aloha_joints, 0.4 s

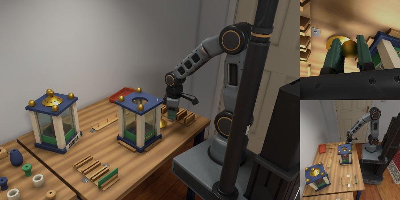R joints -8 2 136 1 41 -34, 355 43 874, 0 1 -100, -66 75 0, 24. Torso joints 414. Base. Camera -392 776 1516, 69 -55 -48, -61 -79 2
[-0.138, 0.035, 2.382, 0.013, 0.721, -0.591, 0.26, 0.414, 0.000, 0.000, 0.000]

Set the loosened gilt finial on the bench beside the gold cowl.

[-0.130, 0.231, 2.423, 0.009, 0.480, -0.011, 0.00, 0.414, 0.000, 0.000, 0.000]
